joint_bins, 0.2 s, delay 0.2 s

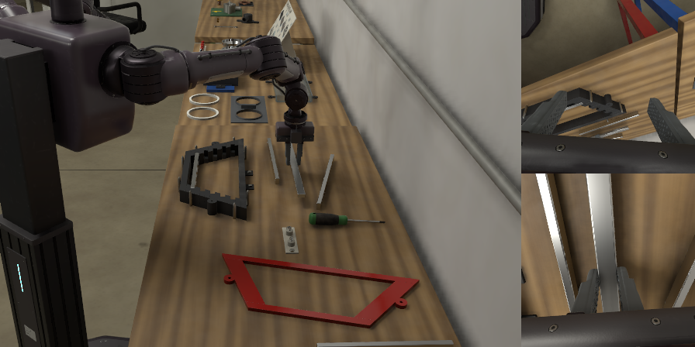R joints 93 25 -123 56 -64 19 84, 615 -263 43, 0 0 -100, 66 -75 0, 21. L joints -13 120 5 127 -35 19 67, 450 251 216, 28 -38 -88, 95 26 20, 96. Torso joints 780. Base. Camera -798 -1192 845, 72 53 -45, 61 -80 2

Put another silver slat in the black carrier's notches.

134 127 141 134 114 141 135 0 125 124 126 133 139 120 101 69 128 128 128 128
